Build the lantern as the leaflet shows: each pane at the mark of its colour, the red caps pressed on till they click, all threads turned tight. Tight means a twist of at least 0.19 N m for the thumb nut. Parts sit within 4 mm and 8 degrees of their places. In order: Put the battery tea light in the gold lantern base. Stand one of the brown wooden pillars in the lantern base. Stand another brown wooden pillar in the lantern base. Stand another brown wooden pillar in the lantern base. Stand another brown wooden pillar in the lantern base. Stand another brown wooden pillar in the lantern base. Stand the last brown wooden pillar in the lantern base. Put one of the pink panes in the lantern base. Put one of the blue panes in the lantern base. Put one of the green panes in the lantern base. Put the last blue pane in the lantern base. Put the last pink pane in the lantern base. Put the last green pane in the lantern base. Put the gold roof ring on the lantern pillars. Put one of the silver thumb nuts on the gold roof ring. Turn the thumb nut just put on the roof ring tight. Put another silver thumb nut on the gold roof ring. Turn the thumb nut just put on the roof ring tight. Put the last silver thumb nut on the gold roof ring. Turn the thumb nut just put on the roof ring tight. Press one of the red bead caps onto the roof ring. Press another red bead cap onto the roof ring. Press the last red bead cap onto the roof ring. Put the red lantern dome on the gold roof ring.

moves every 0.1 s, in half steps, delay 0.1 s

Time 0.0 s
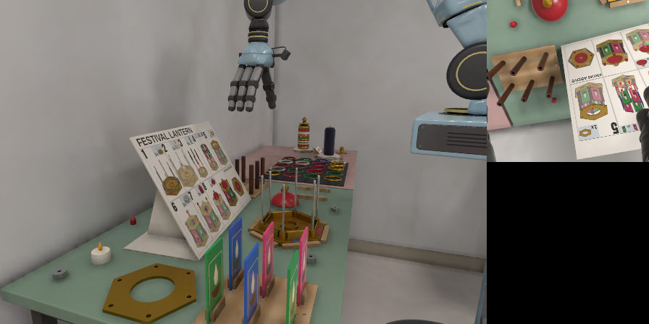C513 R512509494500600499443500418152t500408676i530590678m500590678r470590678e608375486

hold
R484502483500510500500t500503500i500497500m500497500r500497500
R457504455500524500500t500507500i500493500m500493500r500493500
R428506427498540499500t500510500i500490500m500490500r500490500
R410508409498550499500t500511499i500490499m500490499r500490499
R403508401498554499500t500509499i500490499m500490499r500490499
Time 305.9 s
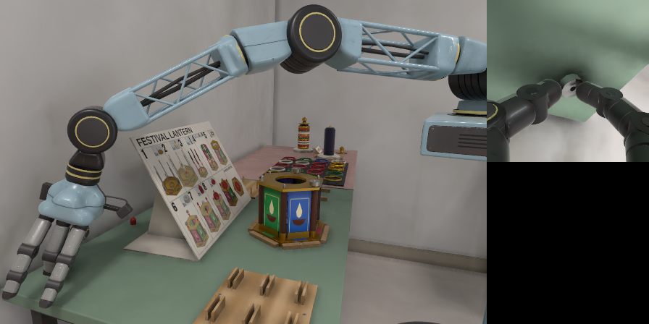C513 R413584388471595492506493400015t500481674i530607671m500519677r470603672e535474427

Rt500495500i500505496m500504499
Rt500491501m500509500r500510494
Rt500488501i500512490m500513500r500514491
Ri500514489m500509501r500516489
Ri500512491m500504501r500512491
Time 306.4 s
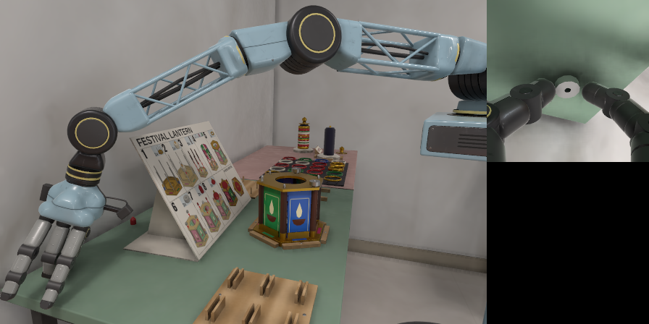C513 R413584388471595492506494400034t500472675i530610669m500529677r470614665e535474427

hold
R500498500i500506495r500504496
R500496500
R500494500502500501500i500505496
R500492500504500500500i500505496
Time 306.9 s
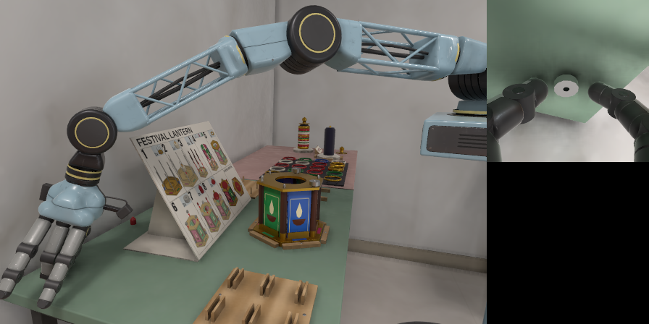C513 R413584388471595492506494400040t500468675i530617664m500531678r470623658e535474427

R501490498506500501500i500505496
R501490498509502500500i500505495r500501500
R501490498509502500500
R501494498i500504496
Ri500503497
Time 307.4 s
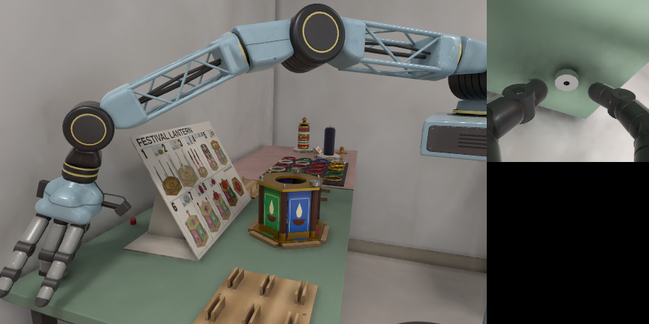C513 R413582388471596498506500400040t500468675i530620661m500531678r470625656e536474423

Ri500503497
hold
Ri500503497
Ri500503497
Ri500506495m500499500
R501504503t500504501m500496500
R501512503t500501500i500506495m500496499
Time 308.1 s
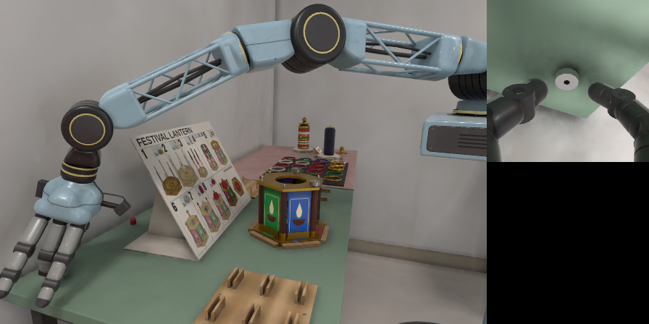C513 R413582388471596498506500400040t500468675i530620661m500531678r470625657e536474423

R499516502t500500501i500503497m500499500
R499512502t500502500m500498500
R500506500t500503499m500497499
Rt500501500m500499500
R500502500t500502500m500498500
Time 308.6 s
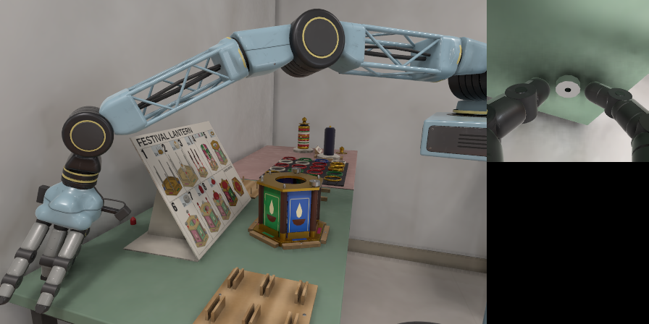C513 R413585389471596498506500400032t500471676i530624657m500526677r470625657e536477423

Rt500504499i500497503m500494499r500498502
Rt500501500i500501500m500501500r500499500
Rm500502500
Ri500501499m500503501r500502498
Rt500502501m500498501r500504497
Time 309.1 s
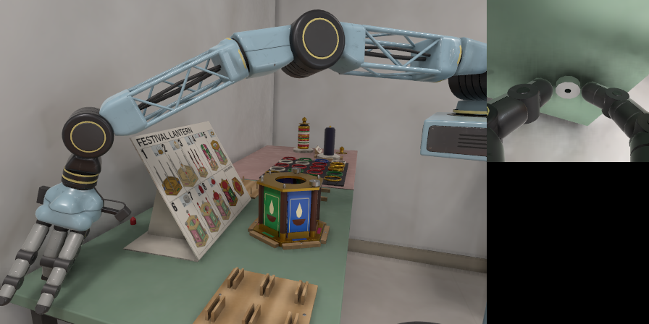C513 R413585389471596499506500400030t500472675i530624657m500526677r470620661e536477423

Rt500504501m500496501
Rm500495500
Rt500506500m500494500
Rt500502499m500498499
Rt500504498i500500499m500494498r500498502
